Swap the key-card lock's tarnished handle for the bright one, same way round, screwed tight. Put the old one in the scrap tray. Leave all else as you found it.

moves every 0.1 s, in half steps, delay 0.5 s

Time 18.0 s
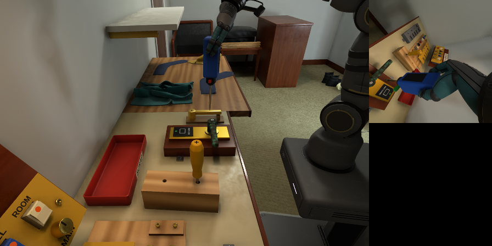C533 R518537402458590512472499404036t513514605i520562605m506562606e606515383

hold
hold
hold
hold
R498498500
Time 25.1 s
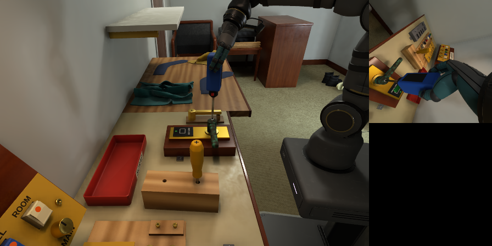C533 R520549405459590514471501404035t513514604i521562605m506562606e608515381

hold
R496508504t505538486m498480493
hold
R496508504
hold
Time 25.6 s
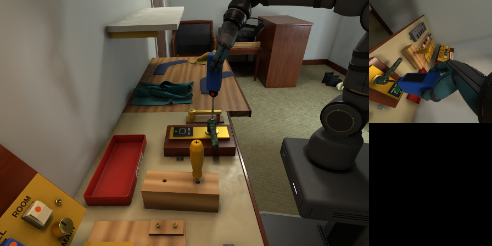C533 R520549404459590514471501404035t513514604i521562605m506562606e608515381

hold
R498508502
hold
hold
hold
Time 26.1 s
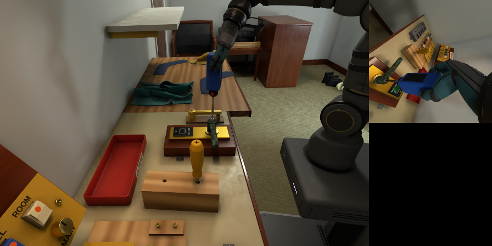C533 R520549405459590514471501404035t513514604i520562605m504562606e608515381

hold
hold
R496508502
R496506502
hold
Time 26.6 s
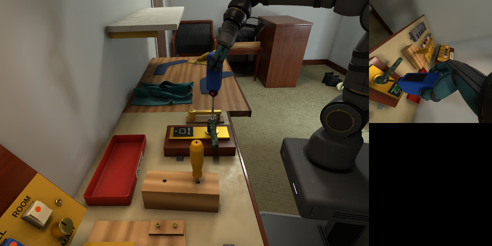C533 R520549405459590514471502404035t513514604i520562605m504562606e608515381

hold
hold
hold
hold
hold
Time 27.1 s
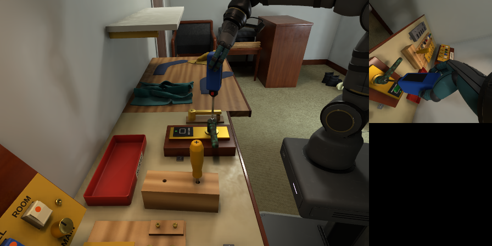C533 R520549405459590514471502404035t514514604i520562605m504562606e608515381

Rt503538486m501481494
hold
hold
hold
hold
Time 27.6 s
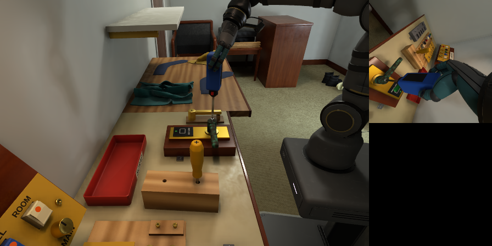C533 R520549405459590514471502404035t514514604i520562605m504562606e608515381

hold
R498506502
hold
hold
R498504502
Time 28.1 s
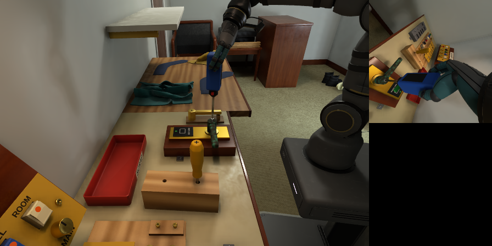C533 R520549405459590514471501404036t513514604i521562605m506562606e608515381

R498500502
R498496502
R498492502
R500486502m498480493
R500478502
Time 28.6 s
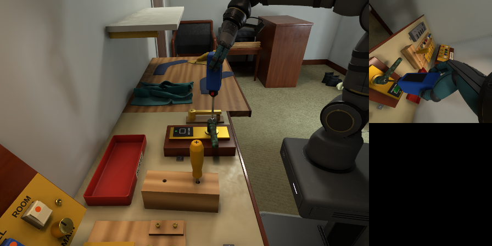C533 R520549405459590513471501404036t513514604i521562605m506562606e608515381

R500472500
R493468492
R486466481500498500500
R468474450500496500500
R450486422500492500500
